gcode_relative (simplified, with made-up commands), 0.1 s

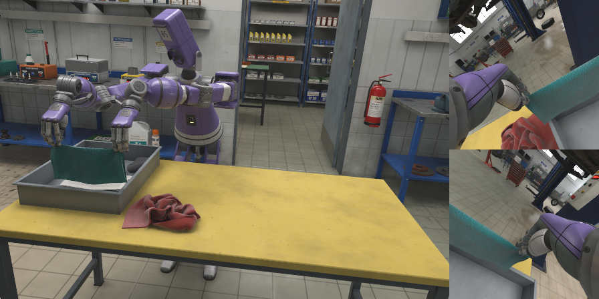R 753 -278 1047, 17 1 -98, 98 8 17, 0, tips 14 40 125, 23 51 126, 4 51 126, -13 47 122. L 735 -58 1045, 17 1 -99, -98 -9 -17, 0, tips 17 -44 122, 22 -58 126, 4 -54 124, -12 -51 122. Base. Camera 1772 475 1453, -93 -15 -33, -18 98 5

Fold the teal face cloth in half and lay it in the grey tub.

T2 G91 G1 X0.0 Y0.0 Z0.0 A0.0 B0.0 C0.0 S0.2
M100 (base) -0.5 -8.8 -0.2
